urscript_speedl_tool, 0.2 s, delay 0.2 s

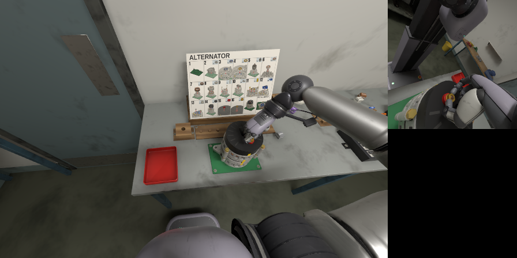R 197 421 253, 0 100 0, -88 0 -47, 5, tips 14 27 91, 15 52 92, 5 37 53, -9 35 48. Base. Head -6 54. Camera 616, 0 81 58, 100 0 0

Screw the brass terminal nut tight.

speedl(in_tool([0.000, 0.000, 0.000, 0.00, 0.00, 0.63]), a=5)
rq_move(255)
set_thumb([0.000, 0.000, 0.000])
set_index([0.000, 0.000, 0.000])
set_middle([0.000, 0.000, 0.000])
set_ring([0.000, 0.000, 0.000])
set_base([0.000, 0.000, 0.00])
set_head([0.00, 0.00])
